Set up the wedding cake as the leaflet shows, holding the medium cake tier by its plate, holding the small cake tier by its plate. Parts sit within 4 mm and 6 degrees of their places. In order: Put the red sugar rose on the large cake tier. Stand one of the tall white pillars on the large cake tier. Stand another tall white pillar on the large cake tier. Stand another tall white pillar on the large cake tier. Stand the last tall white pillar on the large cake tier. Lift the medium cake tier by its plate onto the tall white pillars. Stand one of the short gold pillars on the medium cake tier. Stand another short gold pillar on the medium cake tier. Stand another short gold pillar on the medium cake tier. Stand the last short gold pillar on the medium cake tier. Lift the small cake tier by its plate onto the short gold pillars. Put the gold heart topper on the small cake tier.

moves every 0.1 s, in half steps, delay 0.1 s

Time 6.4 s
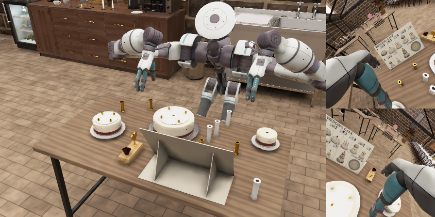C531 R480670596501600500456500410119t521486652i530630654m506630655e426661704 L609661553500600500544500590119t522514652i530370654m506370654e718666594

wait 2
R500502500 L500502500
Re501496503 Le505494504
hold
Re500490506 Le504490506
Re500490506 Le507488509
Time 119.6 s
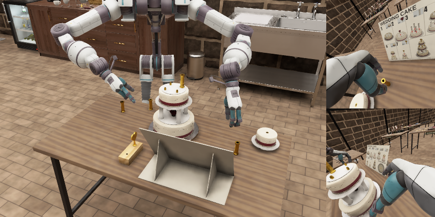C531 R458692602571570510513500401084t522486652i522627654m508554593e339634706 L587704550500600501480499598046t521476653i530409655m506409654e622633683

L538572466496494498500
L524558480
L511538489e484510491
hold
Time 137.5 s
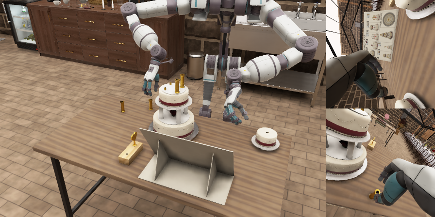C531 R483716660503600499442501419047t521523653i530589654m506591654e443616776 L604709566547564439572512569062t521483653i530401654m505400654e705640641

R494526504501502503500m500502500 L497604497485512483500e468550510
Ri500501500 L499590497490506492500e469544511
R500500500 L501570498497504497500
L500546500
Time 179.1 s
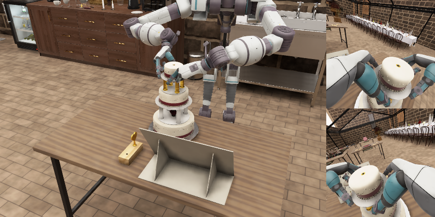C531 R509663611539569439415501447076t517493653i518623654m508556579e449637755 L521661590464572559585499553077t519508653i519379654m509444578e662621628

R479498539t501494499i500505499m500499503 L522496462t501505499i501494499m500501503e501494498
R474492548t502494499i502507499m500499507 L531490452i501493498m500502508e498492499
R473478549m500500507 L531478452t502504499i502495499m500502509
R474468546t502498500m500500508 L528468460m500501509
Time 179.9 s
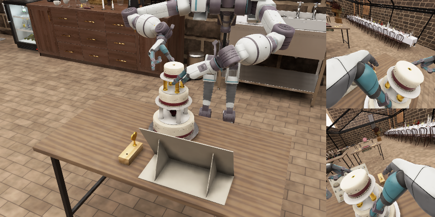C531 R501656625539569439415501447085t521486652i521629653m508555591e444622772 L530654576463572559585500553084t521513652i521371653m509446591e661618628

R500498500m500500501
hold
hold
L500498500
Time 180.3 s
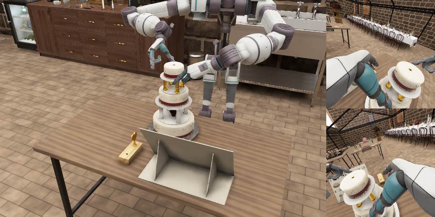C531 R501656626539569439415501447085t521486652i521629653m508554593e444621773 L530654575463572559585499553085t521513652i521371653m509445593e661617628

hold
R500498500 L500498500
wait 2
L500498500
hold
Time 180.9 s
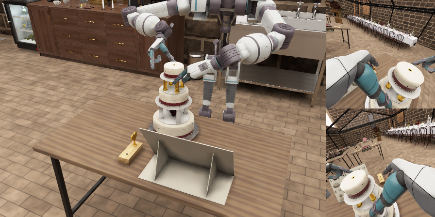C531 R501655626539569439415501447085t521486652i521629653m508554593e444621773 L531653575463572559585499553085t521513652i521371653m509445593e661617628

L504498500
L521494507
L542488513
L569480522e584490500
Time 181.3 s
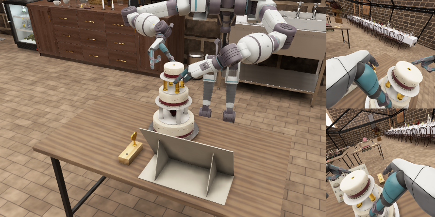C531 R500655626539569439415501447085t521486652i521629653m508554593e444621773 L533653576464572559585499553085t521513652i521371653m509445593e663617627

L587474530e604486506
L599472533e612486512
L601472533e612490518
L603474534e607490523
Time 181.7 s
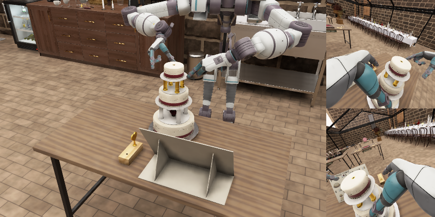C531 R501655626539569439415501447085t521486652i521629653m508554593e444620773 L551647582463573558584500554085t521513652i521371653m509445593e683615629

L602472536e604490526
L602468536e602488531
L603472534e596490535
L603470534e594488539
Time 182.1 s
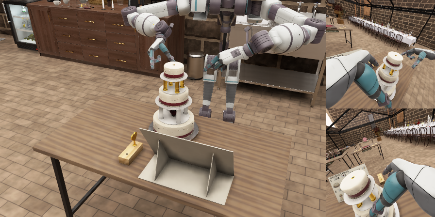C531 R501655626539569439415501447085t521486652i521629653m508554593e444621773 L572642589463573558584500554085t521514652i521371653m509445593e705612634

L603468534e591488542
L603474534e587490545
L603470534e585488551
L603468534e582486553
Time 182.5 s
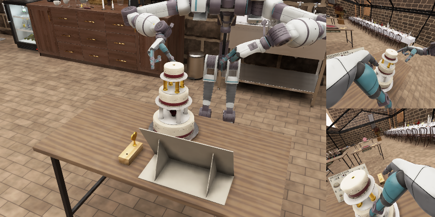C531 R501655626539569439415501447085t521486652i521629653m508554593e444621773 L593636596463573558584500554085t521514652i521371653m509445593e725610643

L603470534e578488556
L603472534e575490559
L602470531e570488560
L597472532e564488559
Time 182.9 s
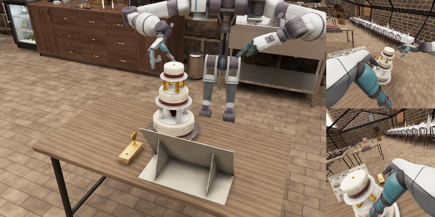C531 R501655626539569439415501447085t521486652i521629653m508554593e444621773 L614629603463573558584500554085t521514652i521371653m509445593e742607654

L588476528e556490554
L569478522e542490544
L548486516
L523492507502502501500
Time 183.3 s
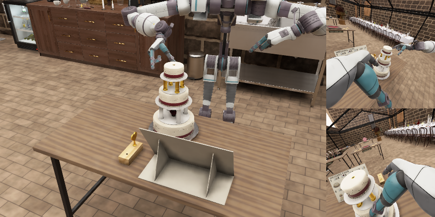C531 R501655626539569439415501447085t521486652i521629653m508554593e444621773 L631625609463573558584500554085t521514652i521371653m509445593e754605666

L506498500
hold
hold
hold
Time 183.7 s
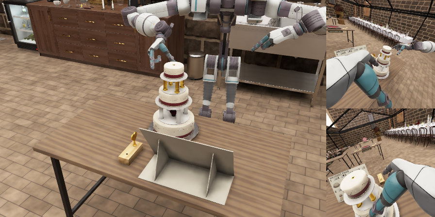C531 R501655626539569439415501447085t521486652i521629653m508554593e444621773 L633624609463572559585500553085t521514652i521371653m509445593e755605668

B500499500
B500497500
B501495499
B502493498
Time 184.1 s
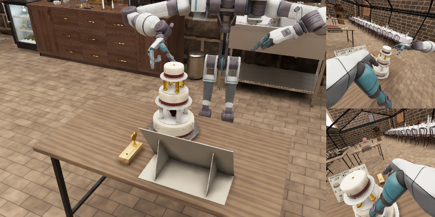C531 R500655626539569439415501447085t521486652i521629653m508554593e443621773 L632624609463572559585500553085t521514652i521371653m509445593e755605668

B502491498
B502488498
B503486498
B503484497
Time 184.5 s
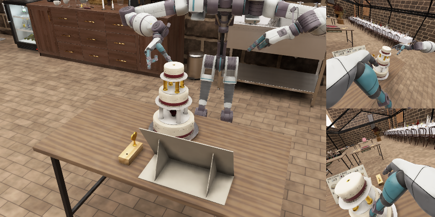C531 R495655627538569439415501448085t521486652i521629653m508554593e440621774 L627624609464572559585500552085t521514652i521371653m509445593e751605667

B503482497
B504479496
B505477496
B505476495
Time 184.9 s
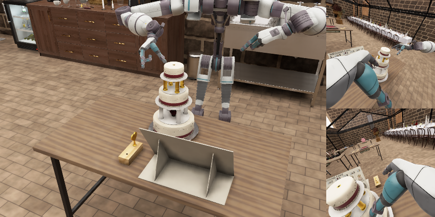C531 R486655628538569438414501448085t521486652i521629653m508554593e432621776 L617624610464572559586500552085t521514652i521371653m509445593e742605666

B505474495
B505472495
B505471495
B506469494
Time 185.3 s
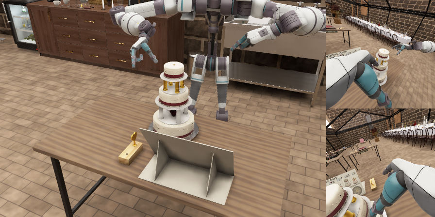C531 R474655630537569438414501449085t521486652i521629653m508554593e421621779 L606624610465572560586500551085t521514652i521371653m509445593e730605665

B506467494
B507466494
B507465494
B507463493
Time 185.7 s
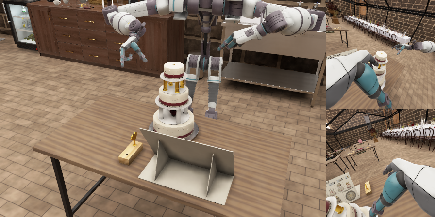C531 R456655634536569437413501451085t521486652i521629653m508554593e408621783 L587624611466572560587500549085t521514652i521371653m509445593e715605664

B507462493
B507461493
B507460493
B507459492
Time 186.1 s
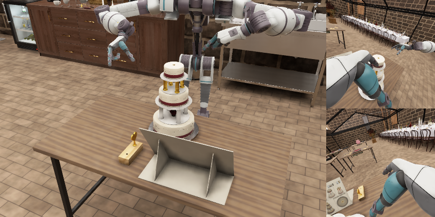C531 R438655638535569436412501453085t521486652i521629653m508554593e393621788 L568624612468572561588500547085t521514652i521371653m509445593e697605662

B508459492
B508458492
B508458493
B508458493
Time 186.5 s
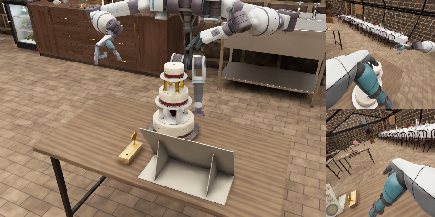C531 R420655642533569436411501455085t521486652i521629653m508554593e376621794 L550624614469572562589500545085t521514652i521371653m509445593e677605662

B508458492
B508457492
B508457492
B508457492
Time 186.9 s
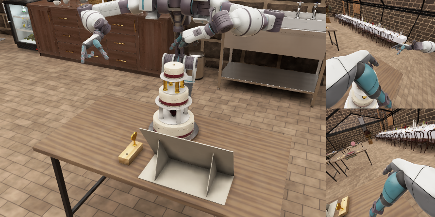C531 R397655648532569435410501457085t521486652i521629653m508554593e359621800 L526624617470572562590500543085t521514652i521371653m509445593e657605661

B508458492
B508458493
B508459493
B507460493
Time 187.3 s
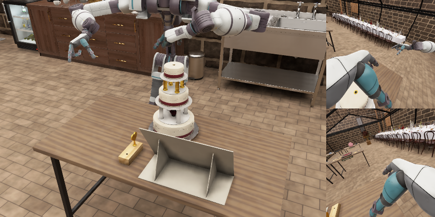C531 R376655654530569434409501459085t521486652i521629653m508554593e342621806 L505624620472572563591500541085t521514652i521371653m509445593e637605661

B507461492
B507461493
B507462493
B507464493
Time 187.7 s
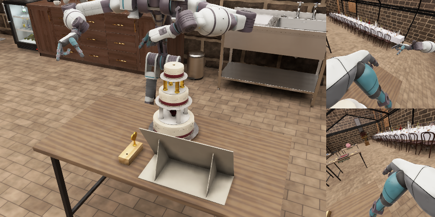C531 R358655660529569434408501461085t521486652i521629653m508554593e326621813 L486624623473572564592500539085t521514652i521371653m509445593e618605662

B507465493
B507466494
B506468495
B506469495
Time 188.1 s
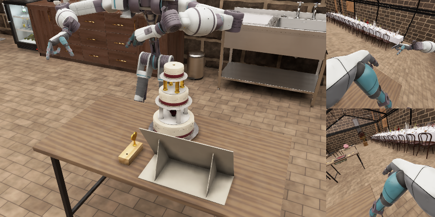C531 R341655665528569433407501462085t521486652i521629653m508554593e312621819 L468624626474572564593500537085t521514652i521371653m509445593e601605662

B505471494
B505472494
B505475495
B505476496
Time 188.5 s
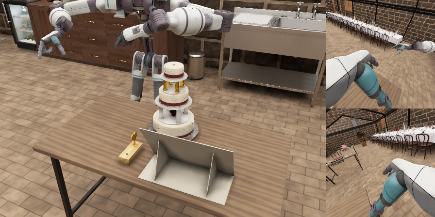C531 R327655670527569433407501464085t521486652i521629653m508554593e301621825 L454624629475572565593500536085t521514652i521371653m509445593e587605663

B504478496
B504480497
B503483497
B503485497
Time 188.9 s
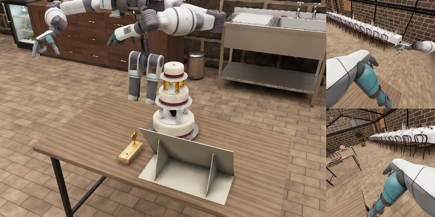C531 R317655674526569432406501465085t521486652i521629653m508554593e292621829 L443624631476572565594500535085t521514652i521371653m509445593e576605664

B502487497
B502489498
B502491499
B502493499
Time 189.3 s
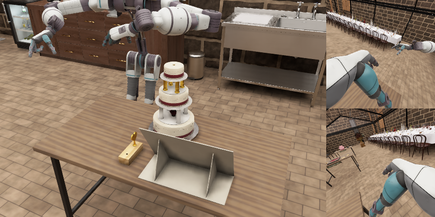C531 R312655676526569432406501466085t521486652i521629653m508554593e287621832 L437624633476572565594500534085t521514652i521371653m509445593e570605664

B501496499
hold
hold
hold
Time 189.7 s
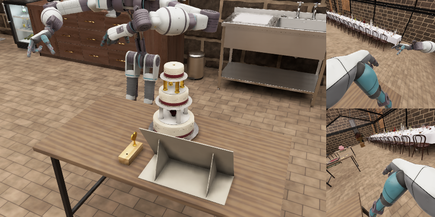C531 R310655677525569432406501466085t521486652i521629653m508554593e285621832 L435624633477572565594500534085t521514652i521371653m509445593e568605664

hold
hold
hold
hold
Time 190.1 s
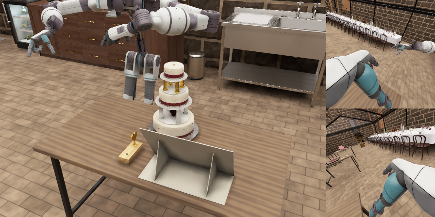C531 R310655677525569432406501466085t521486652i521629653m508554593e285621832 L436624633476572565594500534085t521514652i521371653m509445593e568605665

hold
hold
hold
Li502499500m499499509
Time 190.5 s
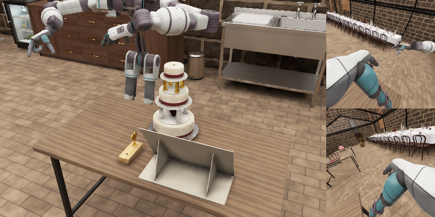C531 R310655677525569432406501466085t521486652i521629653m508554593e285621832 L436624633477572565594500534085t521514652i521371653m509445593e568605665

Li505499500m498493532
Li507500500m497462555
Li507500500m497436550
Li504500500m496440530
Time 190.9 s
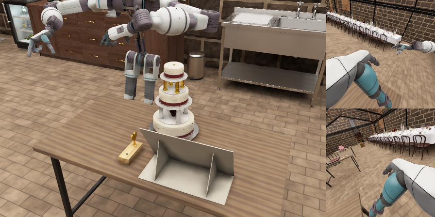C531 R310655677525569432406501466085t521486652i521629653m508554593e285621832 L436624633477572565594500534094t521514652i527371653m505428638e568605665

Lm502463507
Lm501480500
hold
L500496500t500493502i500507502m501503500
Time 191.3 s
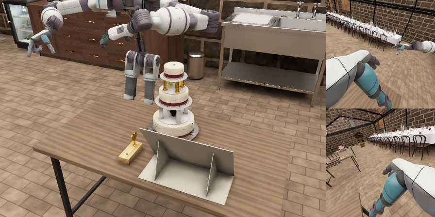C531 R310655677525569432406501466085t521486652i521629653m508554593e285621832 L436624633477572565594500534119t521514652i530371653m505374654e568605665

L500480500499494497500t500489501i500510501m500512500
L502458501500486494500t500487501i500513501m500513500
L502430501500476489500t500488500i500511500m500510500
L504412502499470487500t500489500i500510500m500509500
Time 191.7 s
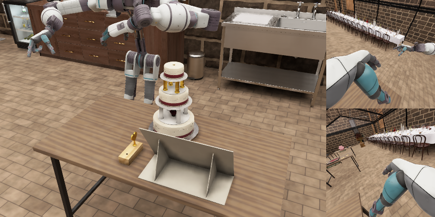C531 R310655676525569432406501466085t521486652i521629653m508554593e285621832 L436618633474573564591497540098t522502653i530383654m506384654e569603665

L505400493497466486500t500489500i500511500m500510500e511450509
L510402482498464484500t500488500i500511500m500511500e506448507
L518414458498464484500t500488500i500511500m500511500
L526432433498464484500t500489500i500511500m500512500
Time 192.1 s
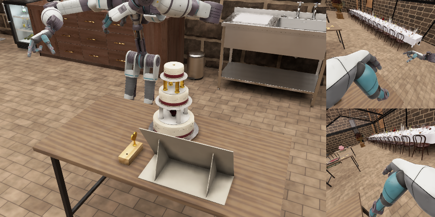C531 R310655677525569432406501466085t521486652i521629653m508554593e285621832 L437599630468577556578488562072t522488653i530396654m506396654e571594667

L533464414500464485500t500490500i500511500m500512500
L537482405498464484500t500491500i500511500m500511500
L538494403498464484500t500492500i500505500m500504500
L535500404498464484500t500498500i500504500m500503500e486478492
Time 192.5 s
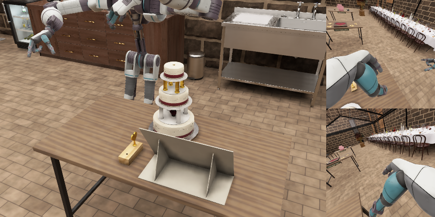C531 R310655677525569432406501466085t521486652i521629653m508554593e285621832 L444591612463581546558481579046t522476653i529409654m506410654e568588666

L535512404498464484500t500498500
L537522407496464483500t500501500m500501500
L533544416497464481500t500496500i500503500m500502500
L528564427497464481500t500498500i500501500m500501500
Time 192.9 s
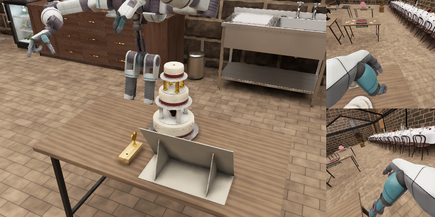C531 R310655677525569432406501466085t521486652i521629653m508554593e285621832 L451594592461585536533476591042t522474653i529412654m506411654e565585664

L521586444499464482500t500497500i500502500
L515596459498464484500t499500500i500499500m500499500e499510497
L510604472496464483500e499512497
L510604476496464483500e497512497
